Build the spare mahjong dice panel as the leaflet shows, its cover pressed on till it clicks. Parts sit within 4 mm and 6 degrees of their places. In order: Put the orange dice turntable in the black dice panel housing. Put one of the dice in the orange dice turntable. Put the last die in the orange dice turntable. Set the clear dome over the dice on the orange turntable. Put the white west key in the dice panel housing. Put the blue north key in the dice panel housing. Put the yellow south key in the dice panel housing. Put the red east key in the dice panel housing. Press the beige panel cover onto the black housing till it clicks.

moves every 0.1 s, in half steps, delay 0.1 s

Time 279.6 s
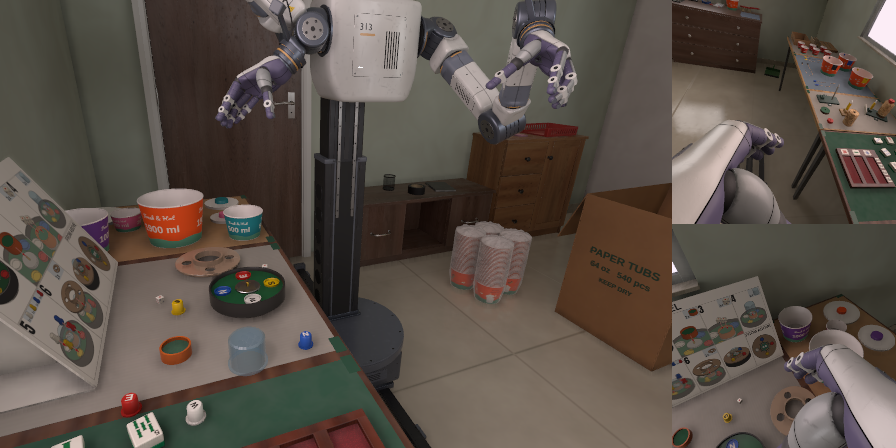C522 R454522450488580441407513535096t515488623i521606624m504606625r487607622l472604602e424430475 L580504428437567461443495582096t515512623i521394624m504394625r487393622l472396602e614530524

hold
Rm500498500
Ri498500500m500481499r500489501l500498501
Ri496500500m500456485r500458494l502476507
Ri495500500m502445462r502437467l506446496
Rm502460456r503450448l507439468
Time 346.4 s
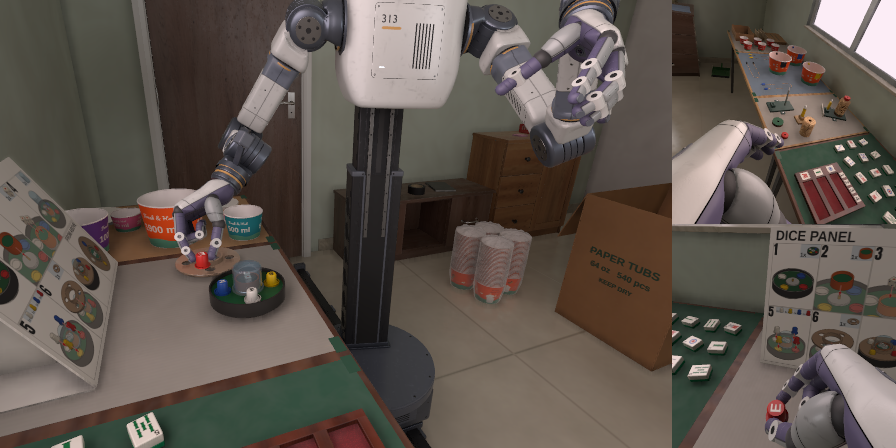C522 R445574399522580444407500463007t515531625i515562625m507545567r490541560l478540554e435544515 L560504370429567479467495594096t515512623i521394624m504394625r487393622l472396602e618530454

R522502606500482500500e491442612
R522510606500482500500e499436610
R520524598500482500500e508440597
R514558563500486500500e520470563
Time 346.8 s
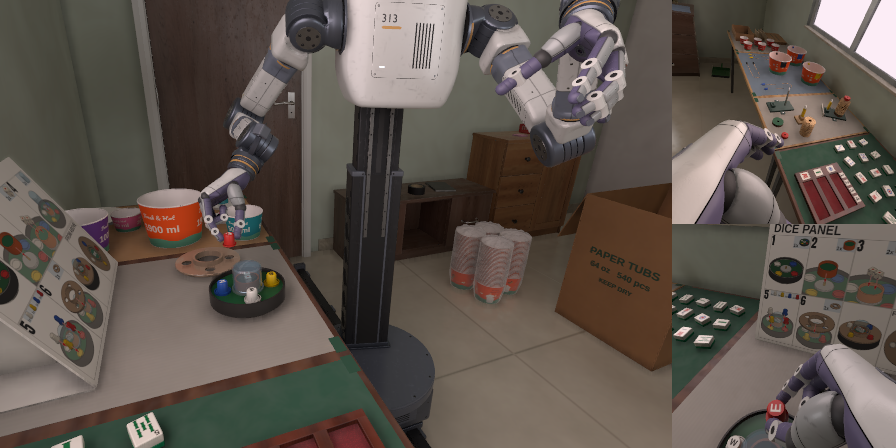C522 R450575422529580448413500451007t515531625i515562625m507545567r490541560l478540554e433533539 L560504370429567479467495594096t515512623i521394624m504394625r487393622l472396602e618530454

R505590528500492498500e531506525
R501592506e533524502
R500574500
R500540500
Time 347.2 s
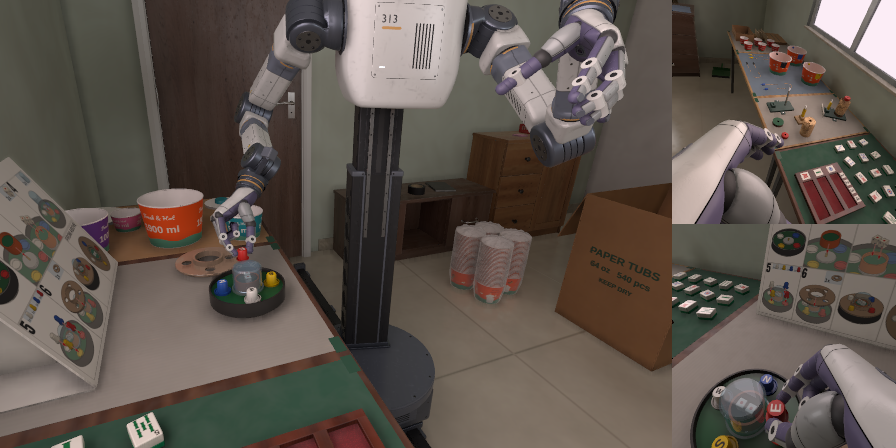C522 R452590430533580450416500445007t515531625i515562625m507545567r490541560l478540554e438531547 L560504370429567479467495594096t515512623i521394624m504394625r487393622l472396602e618530454

R500514502
hold
hold
R498508499
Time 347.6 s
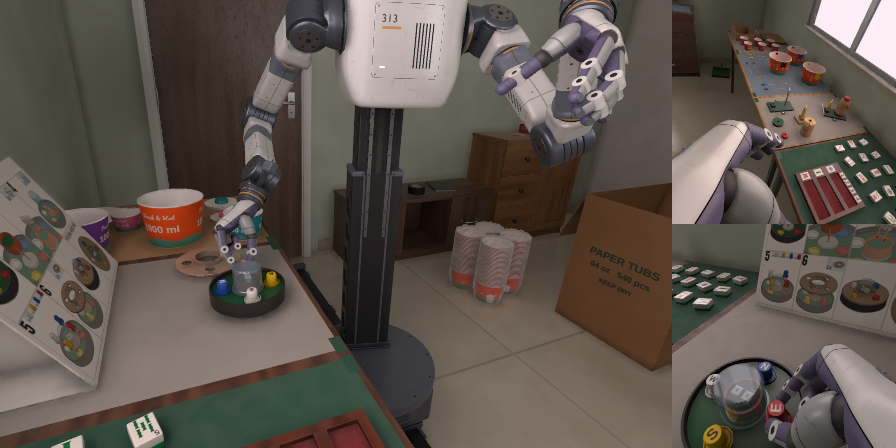C522 R452595430533580449416500445007t515531625i515562625m507545567r490541560l478540554e441533546 L560504370429567479467495594096t515512623i521394624m504394625r487393622l472396602e618530454

R498514500
R499516502
R500512500t501505499i501496499r500501499
R500508500t500502500i500499500r500500499
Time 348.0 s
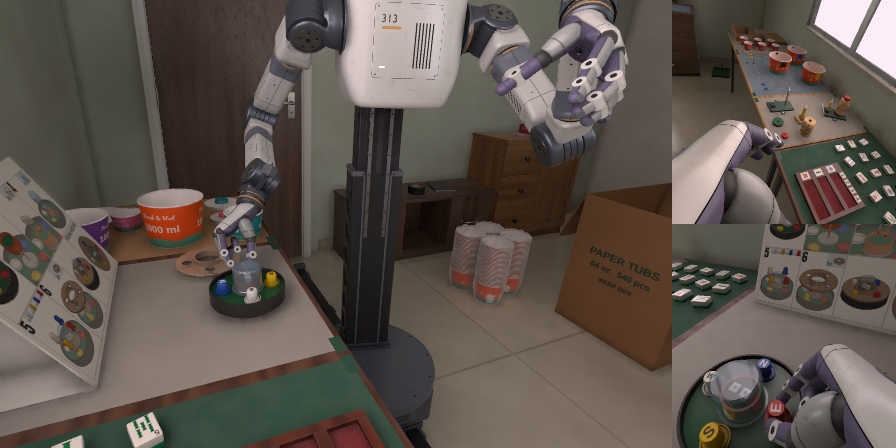C522 R452597430533580450416500445007t515531625i515562625m507545567r490541560l478540554e442534546 L560504370429567479467495594096t515512623i521394624m504394625r487393622l472396602e618530454

R500506500t500499500i500501500r500499500
Rt500497500i500503500r500500501
Rt500495500i500505500
R500500500t500493500i500507500m500499503r500500502l500499502
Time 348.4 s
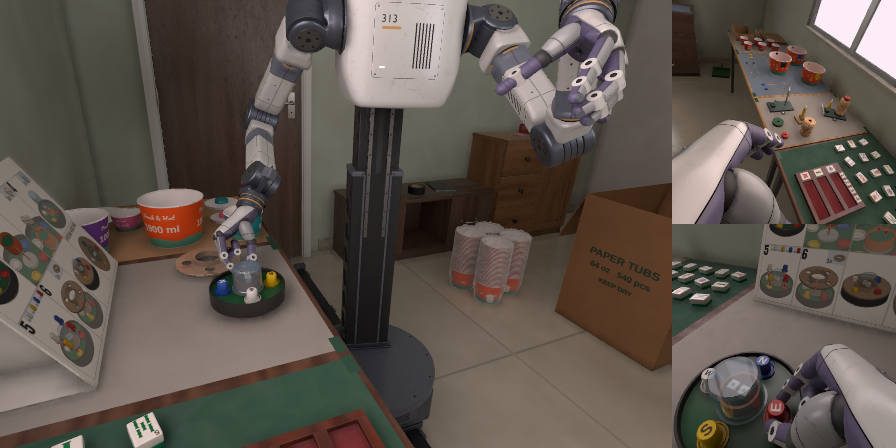C522 R452598430533580450416500445009t515530625i515564625m507545567r490541559l478540554e443535546 L560504370429567479467495594096t515512623i521394624m504394625r487393622l472396602e618530454

Rt500496500i500504500m500498504r500498503l501498503
Rm500499504r500498503l501498503
Rm500499503r500499503l501499502
R500496500500498502500m500500502l500500502
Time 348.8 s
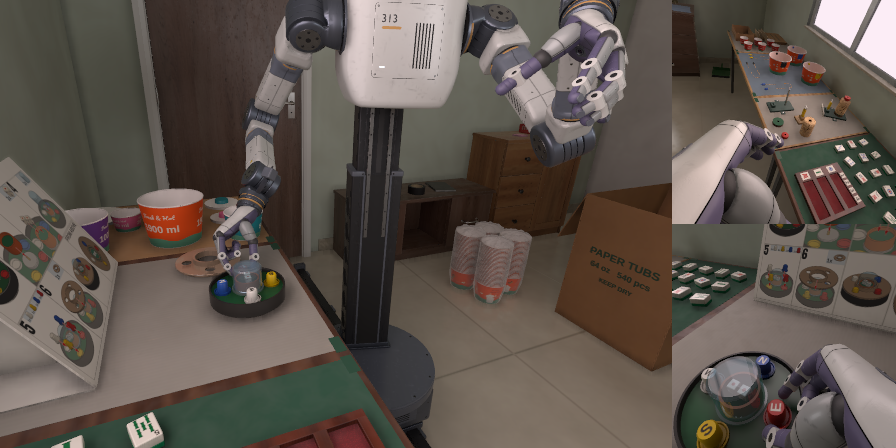C522 R452598430533580450416500445017t515524625i516569625m507543571r490539563l479538557e443535546 L560504370429567479467495594096t515512623i521394624m504394625r487393622l472396602e618530454

R496480501503496503500m500500502r500500502
R493466506506492507500
R482464517509486512500m499501502r500501501l500501501
R470472528515480517500r500501501
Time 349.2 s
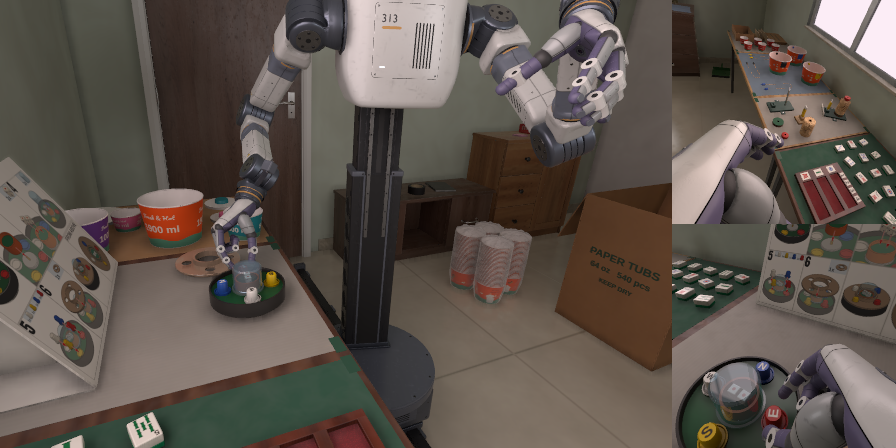C522 R451594431532582453419499442017t515524625i516569625m507543573r490539565l479538558e439532546 L560504370429567479467495594096t515512623i521394624m504394625r487393622l472396602e618530454

R463482534517478520500l500500501e419426489
R459490535517476520500
R459496535516476521500
R460498537516476521500
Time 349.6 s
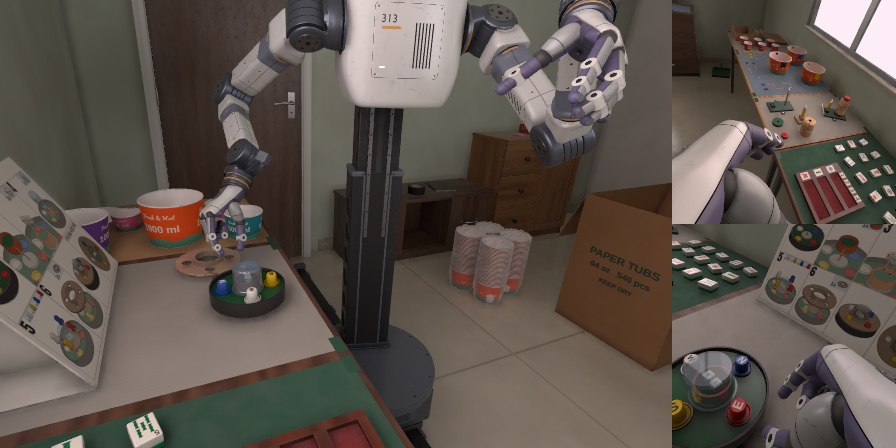C522 R443591439527591468430496429017t515524625i516569625m506543574r490540566l478539559e423518544 L560504370429567479467495594096t515512623i521394624m504394625r487393622l472396602e618530454

R462500538518476522500
R462500536518476522500e472450497
R462500536517476520500e512482530
R460500539516476521500e543506555
